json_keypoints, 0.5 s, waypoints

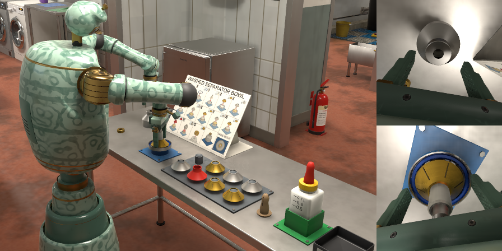R 394 -28 56, -1 1 -100, -70 -71 0, 97. L 501 291 107, 1 0 -100, 49 -87 0, 75. Base. Camera -401 -1679 873, 46 80 -38, 87 -49 1
{"right": {"points": [395.4, -28.5, 176.1, 435.3, 14.0, 55.9, 353.3, -69.6, 56.2]}, "left": {"points": [500.6, 291.1, 226.6, 524.7, 249.6, 106.8, 477.8, 332.4, 106.4]}, "base": [0.0, 0.0, 0.000]}

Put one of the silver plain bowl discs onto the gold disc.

{"right": {"points": [394.4, -67.1, 200.9, 434.8, -23.9, 81.2, 352.5, -107.2, 80.7]}, "left": {"points": [500.9, 291.3, 226.6, 525.0, 249.6, 106.8, 477.6, 332.1, 106.4]}, "base": [0.2, 0.2, -0.001]}
